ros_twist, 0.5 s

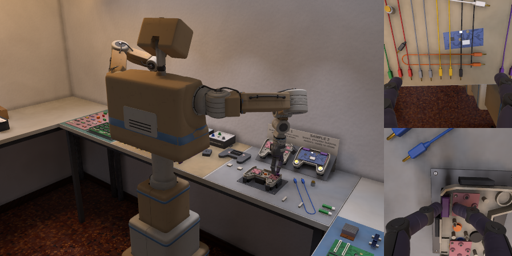R 365 -395 52, 0 0 -100, -100 2 0, 13, tips 0 -16 146, 0 14 146. L 316 315 201, 0 0 -100, 0 -100 0, 126, tips 0 75 146, 0 -74 147. Base. Camera -980 -937 793, 74 58 -35, 61 -79 0

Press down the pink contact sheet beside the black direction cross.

right_twist: {linear: {x: 0.007, y: 0.002, z: 0.021}, angular: {x: 0.00, y: 0.00, z: 0.00}}
right_gripper: {position: 0.016}
right_thumb: {thumb_x: 0.000, thumb_y: 0.000, thumb_z: 0.000}
right_index: {index_x: 0.000, index_y: 0.003, index_z: 0.003}
left_twist: {linear: {x: 0.000, y: 0.000, z: 0.000}, angular: {x: 0.00, y: 0.00, z: 0.00}}
left_gripper: {position: 0.126}
left_thumb: {thumb_x: 0.000, thumb_y: 0.000, thumb_z: 0.000}
left_index: {index_x: 0.000, index_y: 0.000, index_z: 0.000}
cmd_vel: {linear: {x: 0.000, y: 0.000}, angular: {z: 0.000}}
